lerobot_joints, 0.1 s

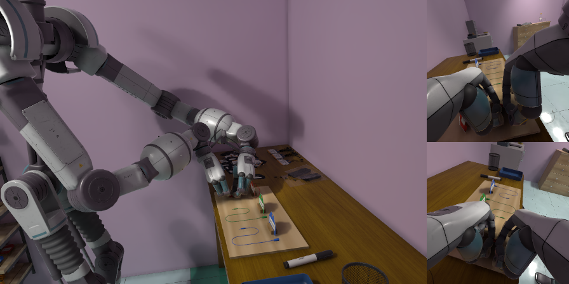R joints 31 2 -54 89 -13 -109 138, 573 86 19, 31 20 -93, 11 -98 -17, 0, tips 24 48 132, 29 64 134, 9 55 85. L joints 49 32 -61 71 103 -62 -53, 605 70 11, -36 -22 -91, -28 95 -11, 0, tips 24 -48 135, 28 -65 136, 9 -56 79. Torso joints 563. Base. Camera 622 -949 535, -8 96 -28, 100 6 -8
{"right_j1.pos": 30.5, "right_j2.pos": 2.3, "right_j3.pos": -54.0, "right_j4.pos": 89.4, "right_j5.pos": -12.6, "right_j6.pos": -109.0, "right_j7.pos": 138.2, "right_grip.pos": 0, "right_thumb_x.pos": 24.1, "right_thumb_y.pos": 48.2, "right_thumb_z.pos": 131.5, "right_index_x.pos": 29.2, "right_index_y.pos": 64.4, "right_index_z.pos": 134.2, "right_middle_x.pos": 8.7, "right_middle_y.pos": 54.5, "right_middle_z.pos": 84.9, "left_j1.pos": 49.4, "left_j2.pos": 32.2, "left_j3.pos": -61.5, "left_j4.pos": 71.0, "left_j5.pos": 103.2, "left_j6.pos": -62.5, "left_j7.pos": -52.6, "left_grip.pos": 0, "left_thumb_x.pos": 24.5, "left_thumb_y.pos": -47.5, "left_thumb_z.pos": 134.6, "left_index_x.pos": 27.6, "left_index_y.pos": -65.3, "left_index_z.pos": 136.2, "left_middle_x.pos": 8.6, "left_middle_y.pos": -55.9, "left_middle_z.pos": 79.1, "t1.pos": 563.0, "forward.pos": 0.0, "left.pos": 0.0, "turn_left.pos": 0.0}

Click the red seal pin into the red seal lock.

{"right_j1.pos": 29.9, "right_j2.pos": 2.8, "right_j3.pos": -53.9, "right_j4.pos": 90.3, "right_j5.pos": -12.6, "right_j6.pos": -109.3, "right_j7.pos": 138.0, "right_grip.pos": 0, "right_thumb_x.pos": 24.4, "right_thumb_y.pos": 52.7, "right_thumb_z.pos": 129.8, "right_index_x.pos": 29.1, "right_index_y.pos": 61.3, "right_index_z.pos": 132.4, "right_middle_x.pos": 8.7, "right_middle_y.pos": 54.6, "right_middle_z.pos": 80.8, "left_j1.pos": 49.3, "left_j2.pos": 32.1, "left_j3.pos": -61.5, "left_j4.pos": 70.8, "left_j5.pos": 103.2, "left_j6.pos": -62.4, "left_j7.pos": -52.8, "left_grip.pos": 0, "left_thumb_x.pos": 29.3, "left_thumb_y.pos": -70.6, "left_thumb_z.pos": 120.4, "left_index_x.pos": 33.1, "left_index_y.pos": -44.6, "left_index_z.pos": 119.8, "left_middle_x.pos": 8.6, "left_middle_y.pos": -56.0, "left_middle_z.pos": 79.0, "t1.pos": 563.2, "forward.pos": 0.0, "left.pos": -0.2, "turn_left.pos": 0.0}
